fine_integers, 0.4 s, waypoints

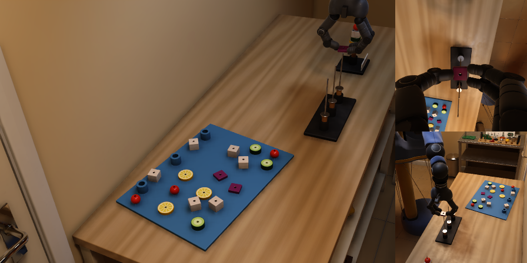R 38 -1135 198, 0 0 -100, -83 55 0, 25, tips 0 -26 159, 15 21 160, -15 23 160. Base. Camera 545 177 897, -3 -81 -58, -99 9 -8
3781,-113521,19750,-14830,27655,-4,2546,0,-2632,15895,1517,2066,15988,-1517,2261,15972,0,0,0

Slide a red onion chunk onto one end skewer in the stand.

3947,-113281,18755,-14832,27661,-3,2144,0,-2401,15727,1517,1966,15888,-1517,2161,15972,-3,-7,1
